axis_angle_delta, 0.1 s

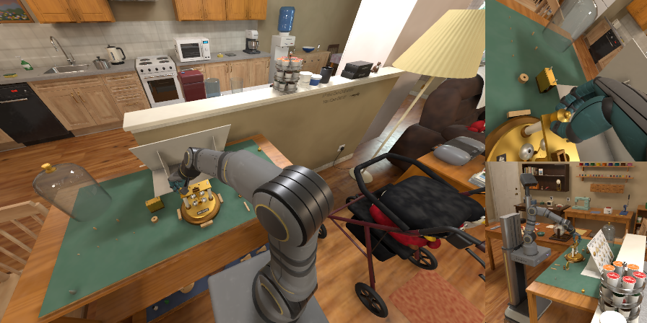R 448 205 163, -1 0 -100, 70 72 0, 14, tips 14 26 104, 21 52 106, 5 53 105. Base. Camera 16 129 660, 68 -27 -68, -37 -93 0

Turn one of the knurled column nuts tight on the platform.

position: 0.0 0.0 0.0; rotation: 0.00 0.00 -1.00 19.9; gripper: 0.0; thumb: 0.1 1.5 -0.5; index: -0.2 -0.9 -0.3; middle: 0.0 -0.8 -0.4
